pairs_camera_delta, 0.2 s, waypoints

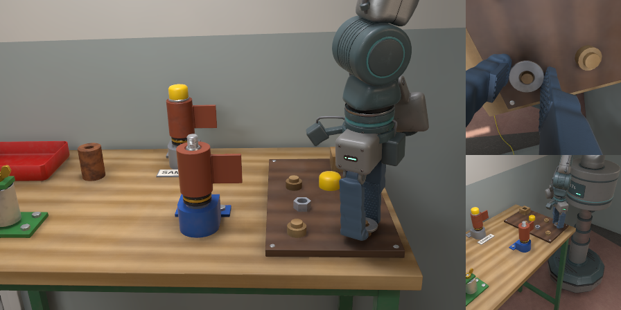R 198 88 746, 11 88 46, 57 -43 70, 38. Camera 399, -5 -92 -39

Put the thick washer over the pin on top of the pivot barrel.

position x=-22 y=-37 z=-11 rotation rx=-0.1 ry=-0.2 rz=+0.3 grip=-10
